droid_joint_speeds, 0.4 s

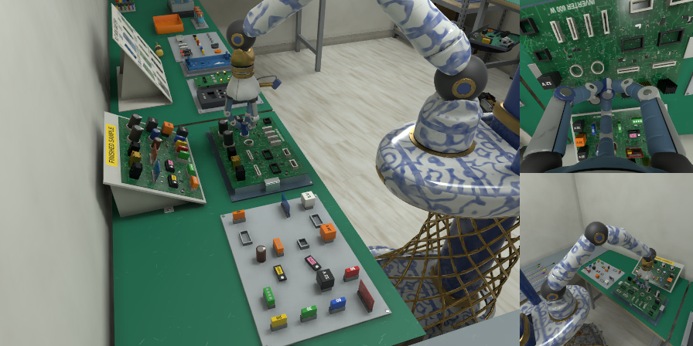R joints 21 39 1 88 0 53 -80, 550 -182 109, 0 0 -100, 50 87 1, 16, tips 0 -14 146, 15 9 146, -15 9 146. Torso joints 535. Base. Camera 632 792 697, -10 -78 -62, -99 14 -2

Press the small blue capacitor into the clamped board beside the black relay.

[0.23, 0.13, 0.07, -0.19, -0.07, 0.07, -0.85, 0.99, 0.000, 0.000, 0.000, 0.000, 0.000, 0.000, 0.000, 0.000, 0.000, -0.002, 0.000, 0.000, 0.000]
